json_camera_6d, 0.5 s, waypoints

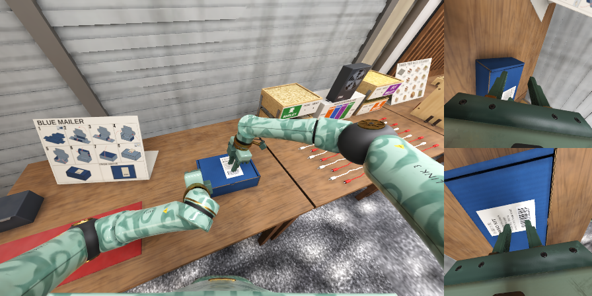R 45 76 641, -23 71 66, 31 70 -64, 30. L -94 112 522, -21 -11 97, -17 -97 -15, 44. Base. Head 0 46. Camera 621, 0 -69 -72
{"right": {"position": [0.045, 0.076, 0.641], "rotation": [0.923, -0.055, 0.381, 0.307, 0.700, -0.644], "gripper": 0.030}, "left": {"position": [-0.094, 0.112, 0.522], "rotation": [-0.963, 0.198, -0.181, -0.173, -0.974, -0.149], "gripper": 0.044}, "base": [0.000, 0.000, 0.000], "head": [0.001, 0.802]}

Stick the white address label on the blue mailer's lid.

{"right": {"position": [0.136, 0.041, 0.597], "rotation": [0.934, -0.092, 0.345, 0.288, 0.767, -0.574], "gripper": 0.053}, "left": {"position": [-0.094, 0.112, 0.522], "rotation": [-0.963, 0.198, -0.181, -0.171, -0.973, -0.152], "gripper": 0.044}, "base": [0.000, 0.000, 0.000], "head": [0.001, 0.802]}
